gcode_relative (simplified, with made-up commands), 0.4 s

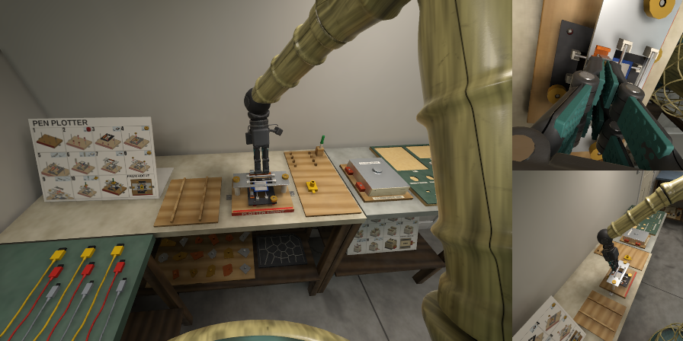R 697 -53 110, -29 -5 -95, -96 -3 29, 2. Base. Head -3 39. Camera 136 -5 550, 78 -4 -63, -5 -100 0

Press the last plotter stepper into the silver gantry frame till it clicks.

G91 G1 X-0.1 Y0.4 Z-6.7 A0.0 B0.0 C0.0 S0.0
